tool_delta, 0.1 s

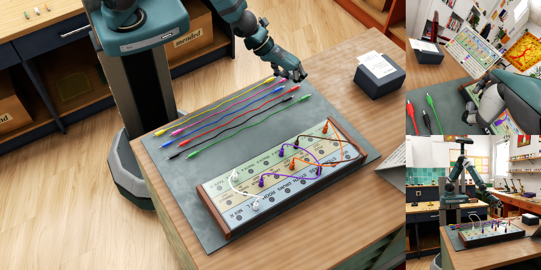R 194 976 890, 18 98 -1, 81 -15 -56, 13, tips 17 27 107, 17 67 107, 6 43 74. Base. Camera 1147, -6 81 58, 100 7 0

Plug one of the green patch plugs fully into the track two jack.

R536505544507521525501t500500500i500501500m500500500 B500500500
